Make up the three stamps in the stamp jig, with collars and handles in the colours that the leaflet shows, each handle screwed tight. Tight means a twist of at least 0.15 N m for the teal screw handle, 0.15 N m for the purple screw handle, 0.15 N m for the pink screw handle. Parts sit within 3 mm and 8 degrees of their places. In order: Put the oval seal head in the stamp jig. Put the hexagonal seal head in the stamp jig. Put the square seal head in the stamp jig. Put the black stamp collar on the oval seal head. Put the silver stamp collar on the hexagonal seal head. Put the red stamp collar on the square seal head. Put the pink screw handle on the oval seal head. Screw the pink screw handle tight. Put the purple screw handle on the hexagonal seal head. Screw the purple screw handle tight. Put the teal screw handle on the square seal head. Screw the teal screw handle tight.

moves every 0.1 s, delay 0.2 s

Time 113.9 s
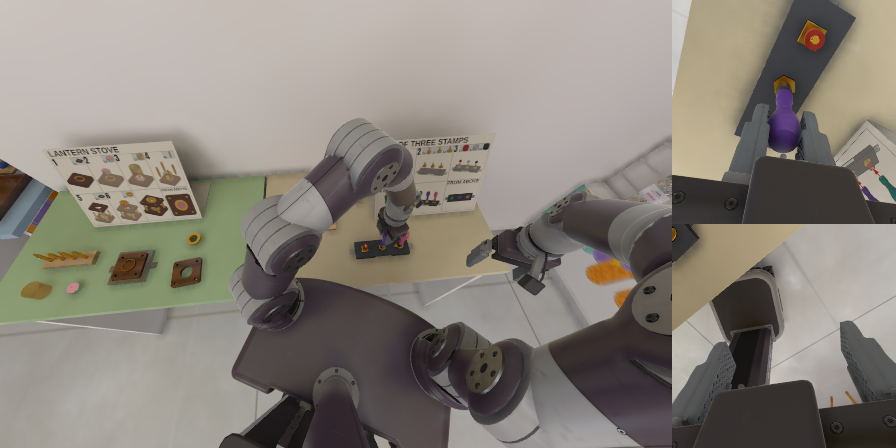C559 R591627298500600500595500467094e556529255 L540669341500600500463500593027e508555316

L499499499
hold
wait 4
L499500500500512500500
L499500500500527499500
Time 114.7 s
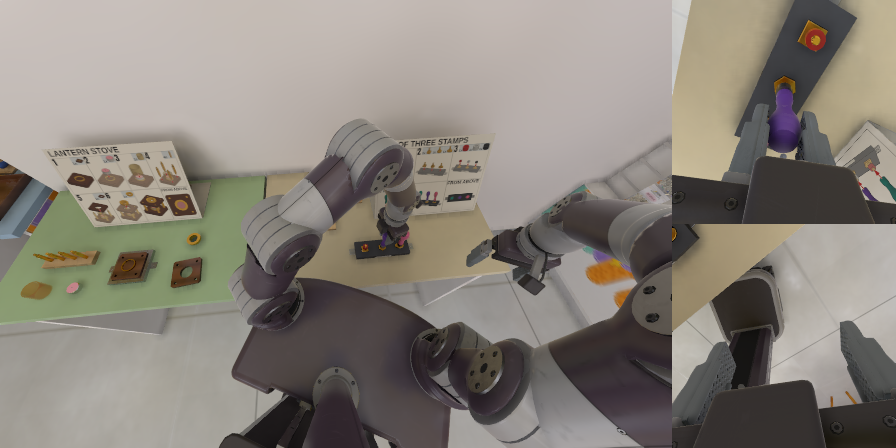C559 R591627298500600500595500467094e556529255 L540669341500600500463500593027e508555316

L499500499500541499500
L499500499500552500500
L499500499501557500500
L499500500501557500500
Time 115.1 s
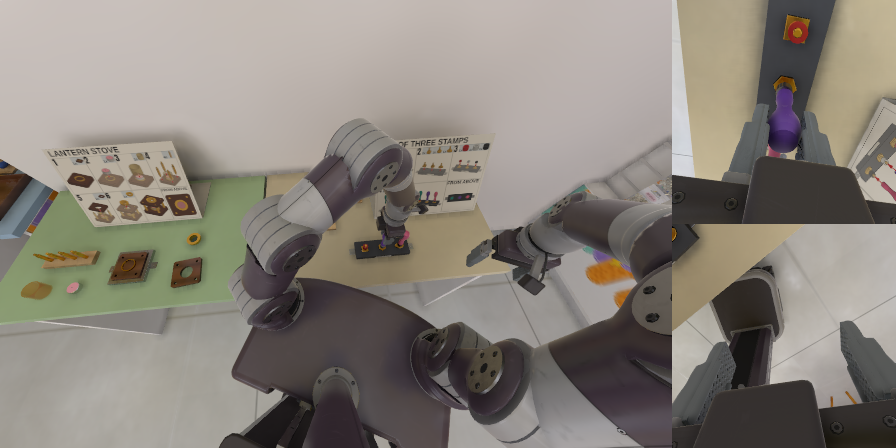C559 R591627298500600500595500467094e556529255 L540669341501600500500500600027e508555316

L499500500501557500500
L499500500501558500500
L500500500501558500500
L500500500500558500500
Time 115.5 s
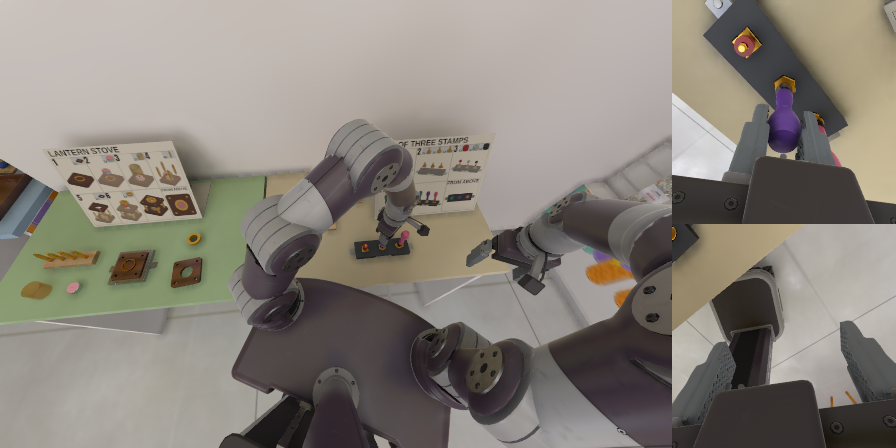C559 R591627299500600500595500467094e556529255 L540669341500600500583500556027e508555316

L500500500500558499500
L500500500501558499500
L500500500501558499500
L500500499500557499500
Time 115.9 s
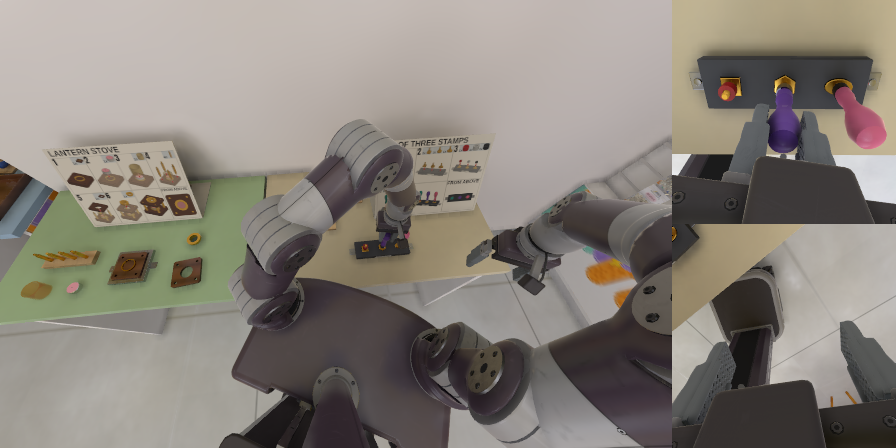C559 R591627298500600500595500467094e556529255 L540669341500600500596500470027e508556316

L500500499500557500500
L500500499501558500500
L499500499501558500500
L499500499500558500500
